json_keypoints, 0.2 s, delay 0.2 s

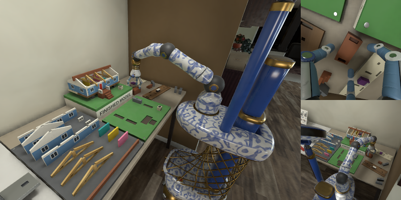R 661 -72 54, 0 5 -100, 99 -15 -1, 85, tips 0 -50 147, 44 25 147, -44 25 147. Base. Camera 52 821 558, 39 -77 -51, -87 -48 7
{"arm": {"points": [661.4, -77.5, 174.0, 609.2, -63.8, 54.6, 713.0, -79.2, 53.6], "thumb": [0.0, -50.3, 146.7], "index": [43.7, 25.1, 146.7], "middle": [-44.0, 25.2, 146.8]}, "base": [0.0, 0.0, 0.000]}

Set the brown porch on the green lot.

{"arm": {"points": [661.5, -77.3, 149.6, 614.8, -63.5, 30.0, 709.3, -77.6, 29.6], "thumb": [0.0, -45.3, 146.7], "index": [39.7, 23.1, 146.7], "middle": [-40.0, 23.2, 146.8]}}
